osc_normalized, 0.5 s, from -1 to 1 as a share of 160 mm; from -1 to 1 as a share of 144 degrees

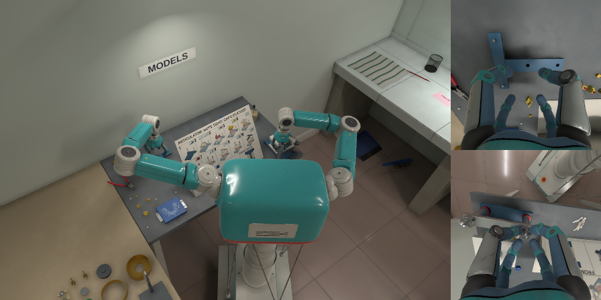R 374 -82 98, -1 -1 -100, 3 100 -1, 21, tips 0 -17 123, 17 0 123, 0 17 123, -17 0 123. L 348 536 71, 0 0 -100, 98 -18 0, 58, tips 0 36 123, 36 0 123, 0 -36 123, -36 0 123. Base. Camera -805 197 1474, 64 0 -77, 1 -100 2

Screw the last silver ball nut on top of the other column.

[0.000, 0.000, -0.001, 0.003, 0.004, 0.423, 0.67, 0.000, 0.000, 0.000, 0.000, 0.000, 0.000, 0.000, 0.000, 0.000, 0.000, 0.000, 0.000, 0.000, 0.000, 0.000, 0.000, 0.000, 0.000, 0.07, 0.000, 0.000, 0.000, 0.000, 0.000, 0.000, 0.000, 0.000, 0.000, 0.000, 0.000, 0.000, 0.000, 0.000, 0.000]
